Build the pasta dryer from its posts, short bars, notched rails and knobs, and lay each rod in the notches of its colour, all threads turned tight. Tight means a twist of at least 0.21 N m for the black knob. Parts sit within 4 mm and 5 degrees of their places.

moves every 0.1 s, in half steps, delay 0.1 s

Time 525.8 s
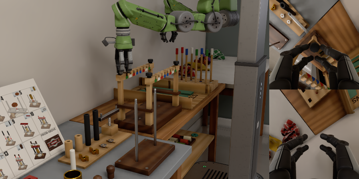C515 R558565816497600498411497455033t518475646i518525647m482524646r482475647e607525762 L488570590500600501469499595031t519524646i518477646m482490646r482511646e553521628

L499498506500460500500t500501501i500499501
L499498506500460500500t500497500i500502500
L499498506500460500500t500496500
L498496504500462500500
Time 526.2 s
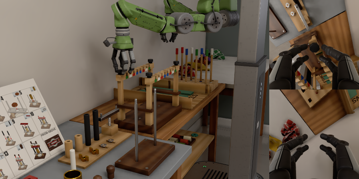C515 R558565816497600498411497455033t518475647i518525647m482524646r482475647e607525762 L487570591500600501442499582036t518526647i518474647m482476646r482524646e553523628

L500498503500470500500
L501498502500482500500
L501498502500492500500
hold
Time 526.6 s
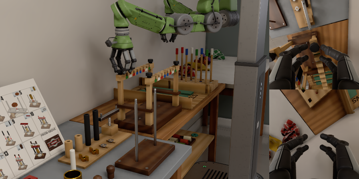C515 R558565816497600498411497455033t518475646i518525647m482524646r482475647e607525762 L487569592500600501428499569034t518524647i518475646m482476646r482524646e552524628

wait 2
L503500500
L504500502t500497500i500503500m500502500r500498500
Lt500495500i500505500m500505500r500496500
Lt500495500r500496500e492520496
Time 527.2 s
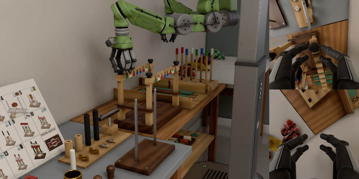C515 R558565816497600498411497455033t518475646i518525647m482524646r482475647e607525762 L487570592500600501428499569032t518524647i518476646m482476646r482524646e552524628

Lt500495500i500505500m500505500r500496500
Lt500499500i500505500m500505500r500496500
Li500500499m500505500r500496500
Lt500501499i500500499m500505500r500496500
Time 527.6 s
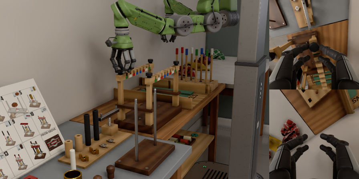C515 R558565816497600498411497455033t518475647i518525647m482524646r482475647e607525762 L487569592500600501428499569024t518520647i518479647m482482646r482519646e552526628

Lm500505500r500496500
Lm500505500r500496500
Li500499500m500505500r500496500
Lt500501500m500505500r500496500
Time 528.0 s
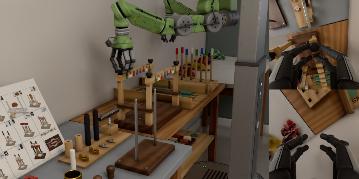C515 R558565816497600498411497455033t518475647i518525647m482524646r482475647e607525762 L487570592500600501428499569026t518521646i518479646m482488647r482514646e552526628

Lm500505500r500496500
Lm500505500r500496500
Lr500496500
Lr500495500
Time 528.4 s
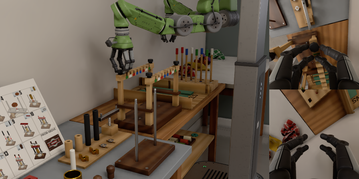C515 R558565816497600498411497455033t518475646i518525647m482524646r482475647e607525762 L487570592500600501428499569028t518522646i518478646m482494647r482510646e552526628

Lr500497500
Lt500489496i500517494m500517491r500484492
Lt500499500i500502500m500502499r500497499
Lt500499500i500501500m500504498r500496498
Lt500488496i500518493m500520489r500479489
Lt500476489i500534483m500535476r500465477
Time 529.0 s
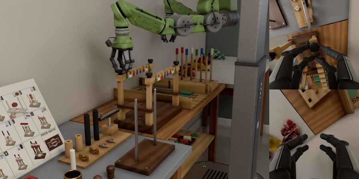C515 R558565816497600498411497455033t518475647i518525647m482524646r482475647e607525762 L487570592500600501428499569023t518519646i518481646m482495646r482506646e552526628

Lt500471485i500540476m500541468r500459469
hold
L503498500500504500500
L503498500500510500500
L504498499500520500500
L506498498500528500500
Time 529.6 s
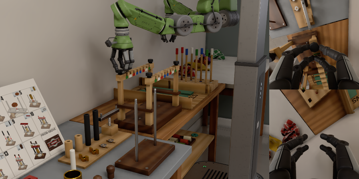C515 R558565816497600498411497455033t518475646i518525647m482524646r482475647e607525762 L487570592500600501430500572020t519518645i518482645m482496646r482505646e552525628

L506498495501534502500
L506498495501536502500
L505498496500534500500
L503498498500528500500
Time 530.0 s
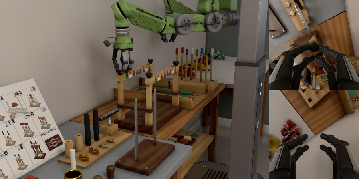C515 R558565816497600498411497455033t518475647i518525647m482524646r482475647e607525762 L487570591500600501448499585020t520518645i518482645m482496646r482505646e553524628

L503498500500518500500
L504498502
hold
hold
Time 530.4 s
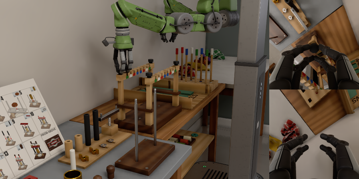C515 R558565816497600498411497455033t518475646i518525647m482524646r482475647e607525761 L487569591500600501459499591019t520517645i518482645m482496646r482505646e553523628

L506500501501514502500
L507500499501528502500
L507498499500530500500i501539477
L506498501500524500500i501539477
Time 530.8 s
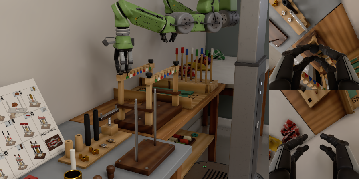C515 R558565816497600498411497455033t518475647i518525647m482524646r482475647e607525761 L488570590500600501467499595019t520517645i518482645m482496646r482505646e553523628

L504500502500514500500i501539477
Li501540477
Lt498475487i502539477
L507498505500502500500i502539477
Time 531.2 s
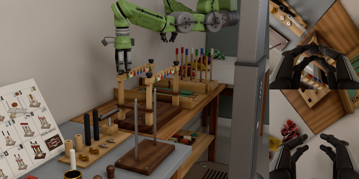C515 R558565816497600498411497455033t518475647i518525647m482524646r482475647e607525761 L487569590500600501478499597018t519516645i518482645m482496646r482505646e553522628

Lt499481491i501531484m500532478r500468479
Lt500493497i501512496m500512494r500488494
Lt501500500i500500501m500499500r500501500
Lt500501500i500499500
Lt500502500i500499500m500499500r500501500
Li500500499m500499499r500501499
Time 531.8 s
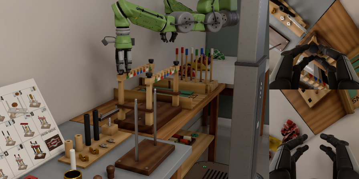C515 R558565816497600498411497455033t518475647i518525647m482524646r482475647e607525762 L488569590500600501478499598023t520518645i518479646m482494647r482508647e553522628

Lt500506500i500497499m500494499r500506499
L503500500t499510501i500493500m500486500r500514500
Li500492501m500483501r500515501
Lt499504501i500496501
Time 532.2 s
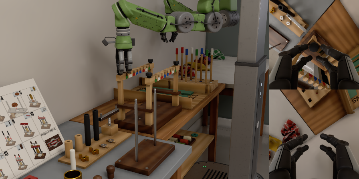C515 R558565816497600498411497455033t518475647i518525647m482524646r482475647e607525762 L488570590500600501478499598036t519526646i518474646m482485646r482516646e553522628

Lt499499500i500501500
Lt500497501i500504500
Lt500497501
hold
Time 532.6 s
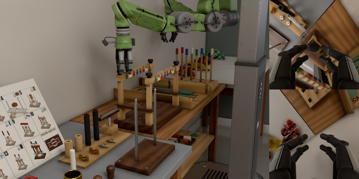C515 R558565816497600498411497455033t518475647i518525647m482524646r482475647e607525762 L488570590500600501478499598036t519526647i518474646m482476647r482524647e553522628

Lt500499500
L503498500500498500500
L501498502500484500500
L501498504500470500500
L499498506500464500500
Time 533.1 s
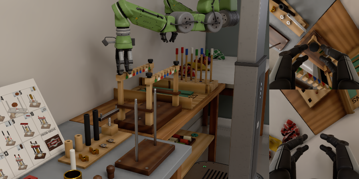C515 R558565816497600498411497455033t518475647i518525647m482524646r482475647e607525762 L488569590500600501474499597034t519525647i518475646m482475647r482524647e553522628

L499498506500462500500
L499498506500462500500
L499498506500462500500
L499498506500462500500
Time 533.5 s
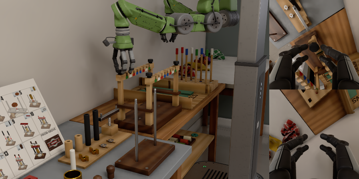C515 R558565816497600498411497455033t518475646i518525647m482524646r482475647e607525762 L487569592500600501449500586034t519525647i518475646m482475647r482524647e553524628

L500498503500462500500
L500500503500462500500
L498498504500462500500
L497498505500462500500
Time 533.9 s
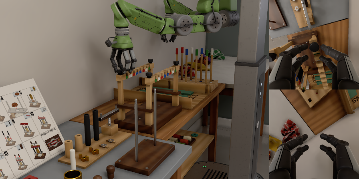C515 R558565816497600498411497455033t518475646i518525647m482524646r482475647e607525762 L487569592500600501427500568034t519525647i518475646m482475647r482524647e552526628

L495498504500462500500
L497498502500462500500
L497498502500462500500
L497498502500462500500
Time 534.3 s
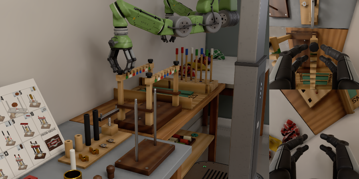C515 R558565816497600498411497455033t518475646i518525647m482524646r482475647e607525762 L485569593500600501411500545034t519525647i518475646m482475647r482524647e551527628

L498500501500466500500
L498498501500478500500
hold
hold
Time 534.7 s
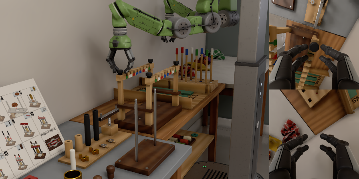C515 R558565816497600498411497455033t518475647i518525647m482524646r482475647e607525762 L484569594500600501403500523034t519525647i518475646m482475647r482524647e550528628

hold
Lt500494500i500504501m500506500r500495500
hold
Lt500494500i500505500m500506500r500495500
Lt500494500i500506500m500506500r500495500
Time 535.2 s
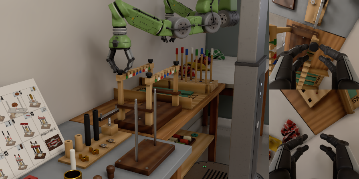C515 R558565816497600498411497455033t518475647i518525647m482524646r482475647e607525762 L484569594500600501403500523027t519520647i518478647m482479647r482521647e550528628

Lt500499500i500502500m500506500r500495500
Li500501499m500506499r500495499
L504500499m500506500r500494500
Lm500506500r500495500
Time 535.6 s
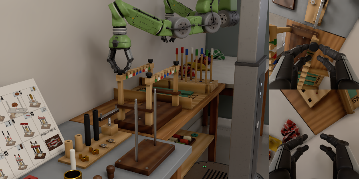C515 R558565816497600498411497455033t518475646i518525647m482524646r482475647e607525762 L484569594500600501403500523025t519519647i518478648m482486647r482515647e550528628

Lm500505500r500495500
Lm500506500r500495500
Li500501500m500505500r500495500
Lr500495500
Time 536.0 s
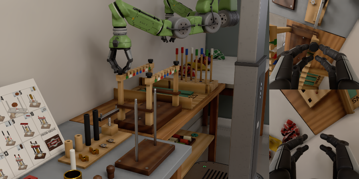C515 R558565816497600498411497455033t518475647i518525647m482524646r482475647e607525762 L485569594500600501403500523025t519519647i518478647m482492647r482509647e550528628

Lt500492497i500510497m500509495r500492496
Lt500480491i500527488m500525484r500476485
Lt500470484i500540477m500537472r500464473
Lt500469483i500542475m500538470r500462471
L503496500501502502500
L503496500501506502500i500542475
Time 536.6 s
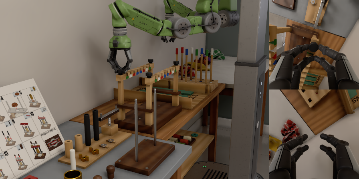C515 R558565816497600498411497455033t518475647i518525647m482524646r482475647e607525762 L485570594500600501403500523020t519516646i518480646m482496645r482505645e550528628

L506498501500516500500
L507498499500528500500
L507496499498532501500
L508496497498532501500
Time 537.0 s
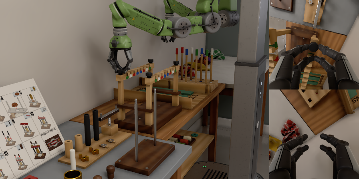C515 R558565816497600498411497455033t518475646i518525647m482524646r482475647e607525761 L485570594500600501406500533020t520516646i518480646m482496645r482505645e550528628

L506498498500526500500
hold
hold
hold
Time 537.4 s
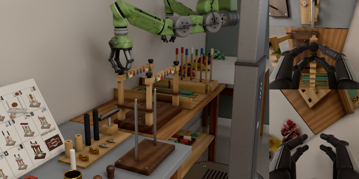C515 R558565816497600498411497455033t518475647i518525647m482524646r482475647e607525761 L486569593500600501412500548020t520516646i518480646m482496645r482505645e551527628

L503498498500518500500
L506498495498532501500
L505498496500524503500
L504498499501510502500
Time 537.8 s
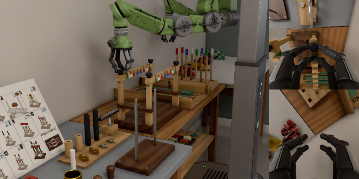C515 R558565816497600498411497455033t518475647i518525647m482524646r482475647e607525762 L486569593500600501418500557020t520516646i518480646m482496645r482505645e551526628

hold
L504498502500502500500t498471484i501542475
Lt498478490i501533484m500530480r500470481
Lt499492497i500512496m500511495r500489495
Lt500501500i500499500m500499500r500501500
Lt500501500i500499500
Lt500501500i500499500m500499500r500501500
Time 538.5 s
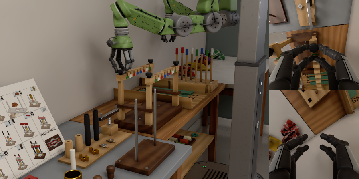C515 R558565816497600498411497455033t518475647i518525647m482524646r482475647e607525761 L486569592500600501420499561022t520518646i518480646m482495646r482507646e552526628

Lt500502500i500499500m500499500r500501500
Lt500505500i500495500m500494500r500507500
Lt499509500i500491500m500485500r500515500
Lt499507500i500494500m500484500
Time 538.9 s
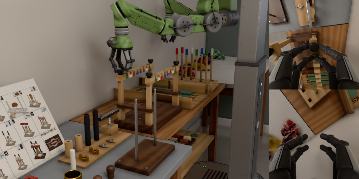C515 R558565816497600498411497455033t518475647i518525647m482524646r482475647e607525762 L486569593500600501421499561028t520521646i518477646m482492646r482510646e552526628

Lt499503500i500498500r500510500
Lt499498500i500502500m500494500
Li500504500
Li500504500
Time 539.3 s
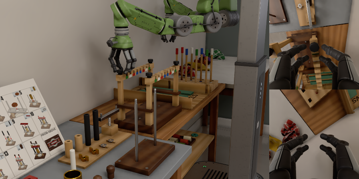C515 R558565816497600498411497455033t518475646i518525647m482524646r482475647e607525762 L486569593500600501421499561039t519527647i518472646m482477646r482523646e552526628

Lt500499500
Lm500499500
L502494499
L502474499
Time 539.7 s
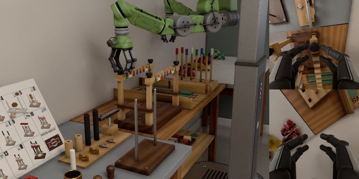C515 R558565816497600498411497455033t518475646i518525647m482524646r482475647e607525762 L486569593500600501421499561033t518525646i518475646m482476646r482524646e552526628

L504456499500498500500
L508460497500484500500
L511476491500470500500
L514490489500464500500
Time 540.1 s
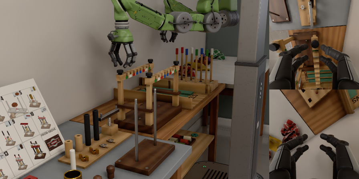C515 R558565816497600498411497455033t518475646i518525647m482524646r482475647e607525762 L487562592500600501416499555033t518525646i518475646m482475646r482524646e551522628

L516496488500462500500r500501500
L516500488502460499500
L514498489502460499500
L514498489499460498500
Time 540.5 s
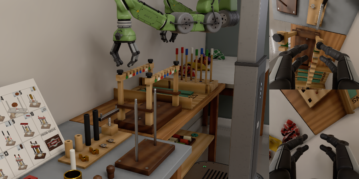C515 R558565816497600498411497455033t518475647i518525647m482524646r482475647e607525762 L490562589500600501404499529033t518525646i518475646m482475646r482525646e552523627

L516498488499460498500
L516498488500460500500
L514498489500460500500t500501500i500499500m500499500
L514498489500462500500
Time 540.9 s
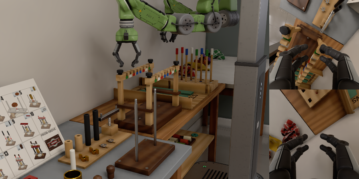C515 R558565816497600498411497455033t518475646i518525647m482524646r482475647e607525762 L492562587500600501400500500033t518525646i518475646m482475646r482525646e553524626

L516500488500460500500
L516500488500460500500
L514498489502460499500e505496496
L514498489500462500500
